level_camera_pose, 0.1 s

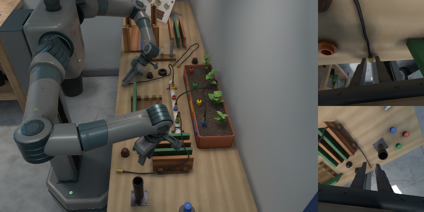R -52 834 615, -20 97 16, -64 0 -77, 28. L -205 1033 1320, -63 76 -14, 21 0 -98, 28. Base. Camera 1055, 0 68 73, 100 0 0
R487709404480597516436500423028 L449758580437576486521500402028 B500500500

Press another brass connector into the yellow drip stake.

R487708404 L448760580437577486521500402028
